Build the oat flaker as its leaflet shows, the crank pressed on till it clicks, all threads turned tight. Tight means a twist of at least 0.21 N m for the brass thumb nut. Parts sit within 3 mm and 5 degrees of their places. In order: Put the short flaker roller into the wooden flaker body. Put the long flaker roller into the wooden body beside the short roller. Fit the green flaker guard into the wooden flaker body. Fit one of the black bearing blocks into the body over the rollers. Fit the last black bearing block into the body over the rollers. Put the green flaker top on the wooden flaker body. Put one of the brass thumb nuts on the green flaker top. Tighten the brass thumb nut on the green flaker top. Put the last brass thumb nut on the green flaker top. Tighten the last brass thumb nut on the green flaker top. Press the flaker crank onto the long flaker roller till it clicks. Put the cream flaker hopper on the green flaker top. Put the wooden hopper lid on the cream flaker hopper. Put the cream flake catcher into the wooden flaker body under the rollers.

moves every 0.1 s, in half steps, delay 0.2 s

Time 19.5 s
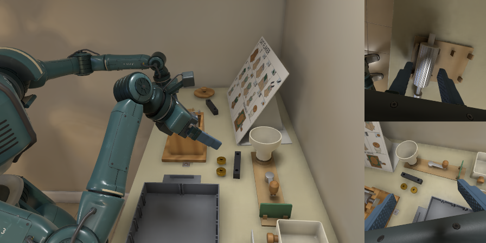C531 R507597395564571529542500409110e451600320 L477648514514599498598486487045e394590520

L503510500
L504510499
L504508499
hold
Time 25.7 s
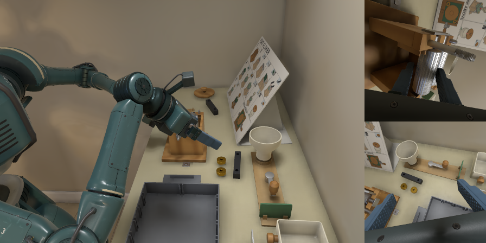C531 R507597395564571529542500409110e451600320 L492628453582556489555417493040e396601515

L475484503
L460472507
L449466508
L458466506
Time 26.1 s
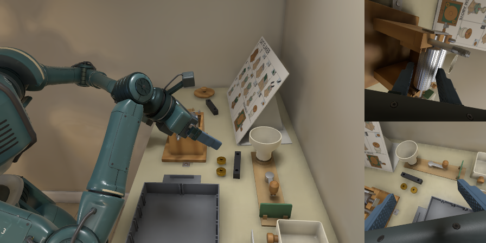C531 R507597395564571529542500409110e451600320 L487625454582556489555417493040e393599517

L482470503
L503462500
L510446500e517476503
L510428500
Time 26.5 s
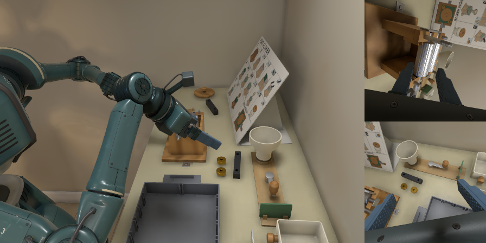C531 R507597395564571529542500409110e451600320 L482618455582556489556417493040e390595520

L506420501
L500418500
L492422499
L489438498
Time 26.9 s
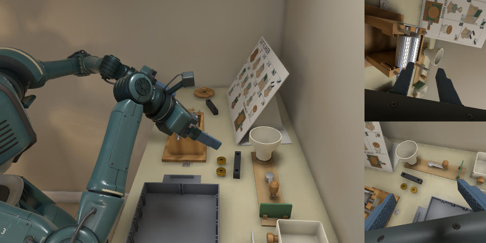C531 R507597395564571529542500409110e451600320 L483602455582556489556417492040e395589520

L490456497
L494474499
hold
hold
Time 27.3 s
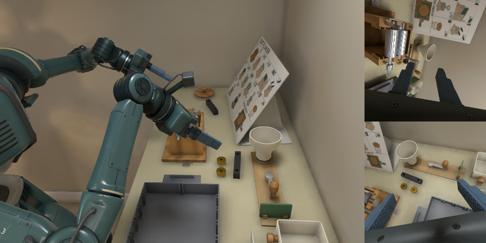C531 R507597395564571529542500409110e451600320 L481592454582556489556417492040e397587520

hold
B501502500
B504506500
B508513499
L501502502498500501500 B512520499
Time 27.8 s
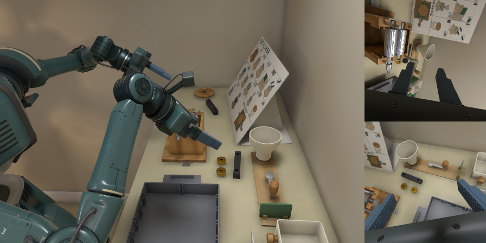C531 R507597396564571529542500409110e451600321 L481591455582556489556417492040e397586520

B516526499
B519530499
B521532499
B522534499
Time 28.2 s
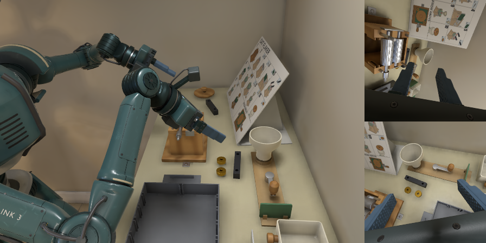C531 R512597405564571529542500409110e456601332 L486591464582556489556417493040e403586531

B521535499
B520534498
B519531498
B517526499
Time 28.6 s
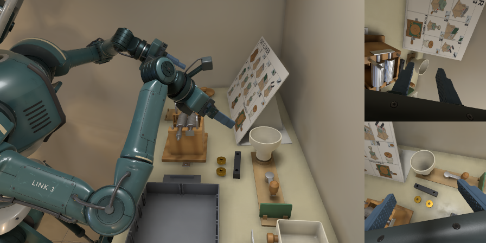C531 R520597420564571529541500409110e464600347 L494592479582556489556417492040e411586547

B514521500
B510515500
B505508499
hold
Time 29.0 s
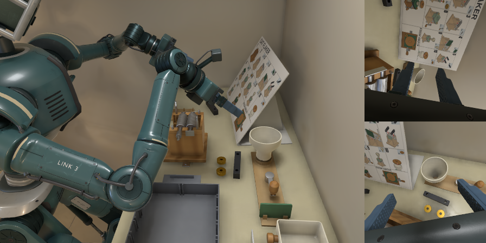C531 R525597430564571529541500409110e468600355 L500592489582556488556417492040e416586555

hold
hold
hold
hold
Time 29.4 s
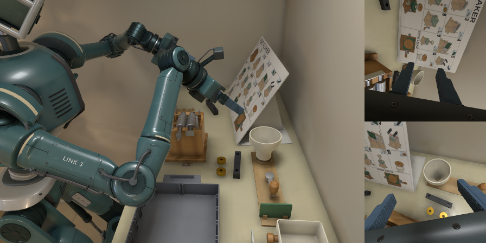C531 R526597432565571529541500409110e469600357 L501591491582556488556417492040e417586557

R504508485500504500460
R507516470500508500460
R514530445500516500460
R519540424500520500460
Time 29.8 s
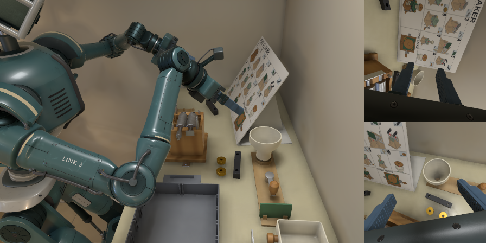C531 R527598430565571527539500408106e468601355 L501591491582556488556417492040e417586557

R522550409500524500460
R523550403500526500460
R523550403500526500460
R523552403500526500460
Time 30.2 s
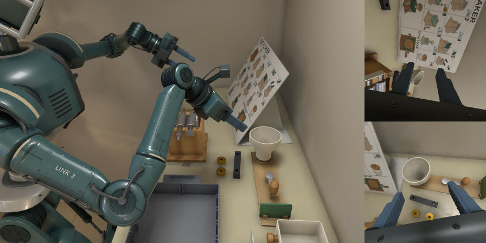C531 R530606416568571519527500404074e464605347 L501591491582556488556417492040e417586557

R522552405500526500464
R522550405500526500500
R521548407500526500500
R520546416500524500500
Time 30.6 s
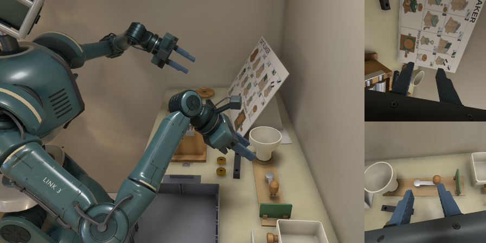C531 R535617396570571506508500400038e456609337 L501591491582556488556417492040e417586557

R514536435499518498500
R509522458499512498500
R505510479
hold
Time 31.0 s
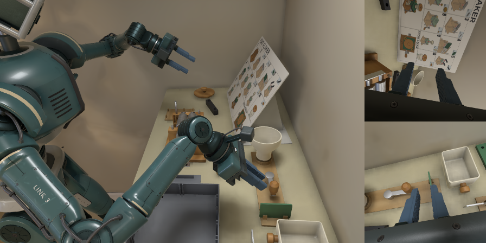C531 R540627378570571494491500400020e451611331 L501591491582556488556417492040e417586557

hold
hold
R505506504
R511516505498498501500
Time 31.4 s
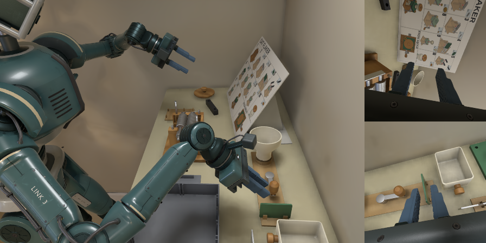C531 R540628376571570492489500401020e450611330 L501591491582556488556417492040e417586557

R521532505
R528542507498498501500
R528548504
R526546501
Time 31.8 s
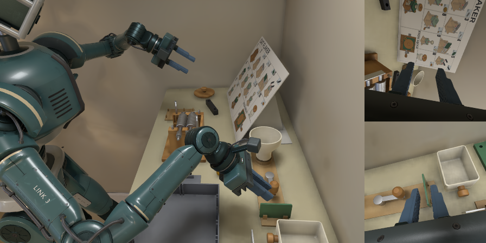C531 R544633377570571492490499401020e450612331 L501591491582556488556417492040e417586557

R520540497
R516532498
R512522499
R506512498
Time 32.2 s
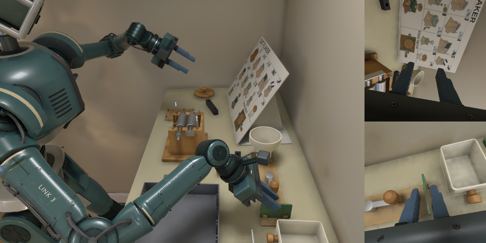C531 R549642377570571492490499400020e451614335 L501591491582556488556417492040e417586557

R502504499
hold
R500500500500500500480
hold
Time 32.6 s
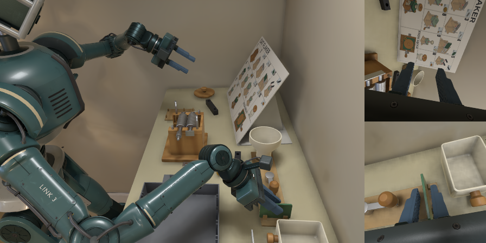C531 R550644377570571492490499400020e451615336 L501591491582556488556417492040e417586557

hold
hold
hold
hold
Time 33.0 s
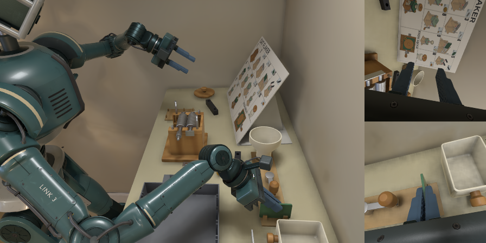C531 R550644377570571492490499400003e451615336 L501591491582556488556417492040e417586557

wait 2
R500490500 L504508505502498503496
R498480501500498500500 L509516508506494508500
R496462508500494500500 L515528517510488517500
R489446515500490500500 L518538521514484522500
R480428530500482500500 L521544525516482525500
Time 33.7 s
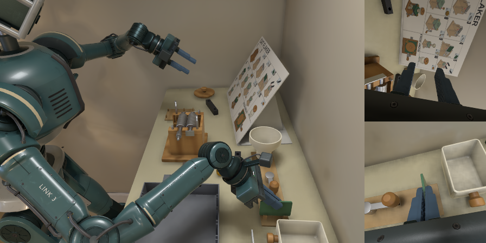C531 R549640377570571494492499400003e452614335 L502595493578562494561422491036e421587556

R470414544500472500500 L522548526516480528500
R464408552501466502500 L522548526516480528500
R460406554501464502500 L522546526517480527500
R458406558500464500500 L522544526517482527500
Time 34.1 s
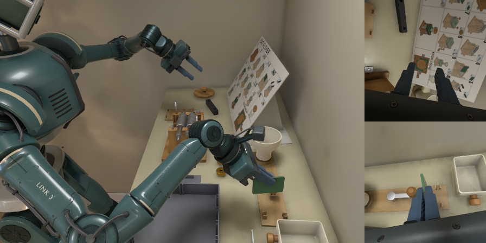C531 R543623385570571507511499401003e454608332 L507605499564576512577436493036e431589550

R458406558500464500500 L522544526517482527500
R458410558500462500500 L520544527517480527500
R455416560503462500500 L519544526517480527500e540494463
R447436569503462500500 L521544525517480527500e540486463
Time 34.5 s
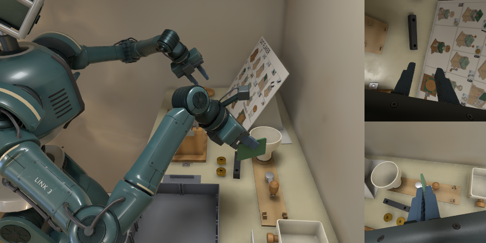C531 R534603397566571525537499407003e458601332 L512614504545584530589454497036e440589542

R439460579500464500500 L521542525517482527500e538478464
R432482587500464500500 L521542525516482528500e541480458
R429494592500464500500 L518540524516480528500e540480453
R427502593500464500500 L518540524517482527500e541480448
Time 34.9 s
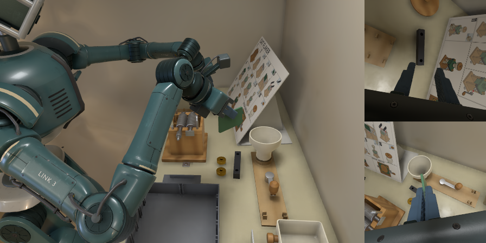C531 R523593411558571540557499418003e461598335 L516622509525586544596471504036e446587537

R425502594500464500500 L519538523517482527500e539482442
R423500594501462502500 L519538523516482525500
R424500593501462502500 L518534521515482524500
R426500592502464499500 L512526516513488518500
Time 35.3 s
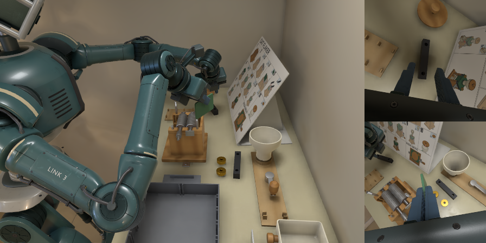C531 R505593433543571556579500439003e465600344 L520632515497582558598492517036e457583521

R425504590502464499500 L505518511508492511500
R432520580501464502500 L503510508504496505500
R446542565500464500500
R462570546500464500500
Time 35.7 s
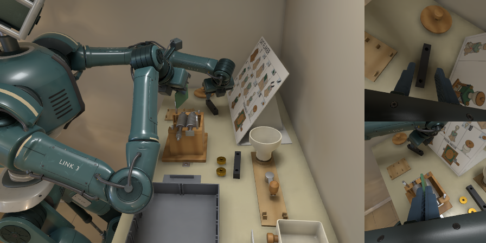C531 R489595451527571565593500462003e468601355 L522636517485577562597500523036e461584511

R473584530500466500500
R483572517501476502500
R490550510500484500500
R495526504500492500500
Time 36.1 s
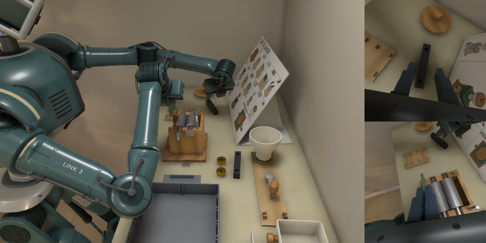C531 R482608458512571570599500484003e466608357 L522636517485577562597500523036e461584511

hold
hold
hold
R500498500
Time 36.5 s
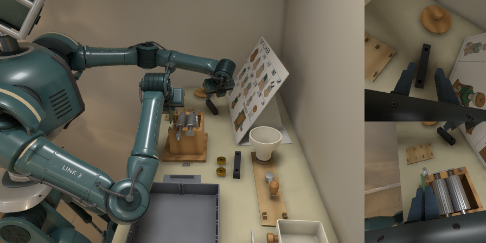C531 R481613459508571570599501489003e463611356 L522636517485577562597500523036e461584511

hold
R500498500
R500498500
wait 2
R498502501500498500500
R500506503
R501510504499498498500
R502514506500496497500e493510508
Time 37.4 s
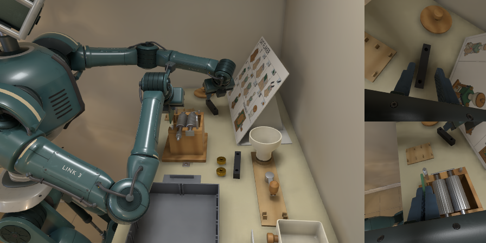C531 R481613459507571570599500489003e464611356 L522636518485577562597500523036e461584511

R501520504
R500526503
R500530500
R500532500
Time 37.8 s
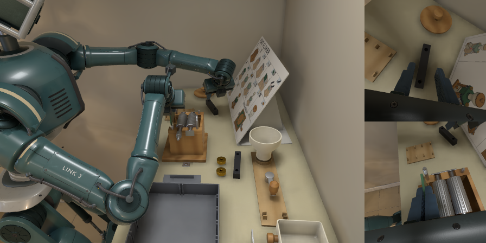C531 R481616460507570571600499491003e462614356 L522636518485577562597500523036e461584511

R500528500
R499522498
R502514499
R502508499
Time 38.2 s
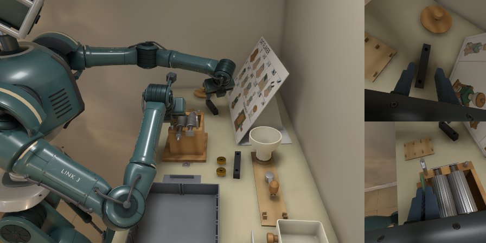C531 R481622460507570571600499491003e460616355 L522636517485577562597500523036e461584511

R500504500
hold
hold
R500504500498500501510
R500504500498500501509
